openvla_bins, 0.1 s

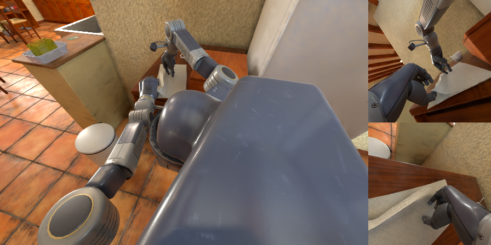R -77 -274 765, 17 73 66, -56 -48 67, 17, tips 15 24 124, 15 70 125, 6 43 74, -10 40 66, -21 39 59. L -131 -163 653, 0 -19 98, 0 98 19, 23, tips 15 -27 124, 21 -65 126, 4 -66 125, -12 -67 121, -27 -68 109. Camera 428, 0 -64 -76

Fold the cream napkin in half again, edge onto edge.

128 128 128 128 128 128 50 128 128 128 128 128 128 128 128 128 128 128 128 128 128 128 127 128 128 130 127 127 44 128 127 128 128 131 127 128 130 128 128 130 128 128 130 128
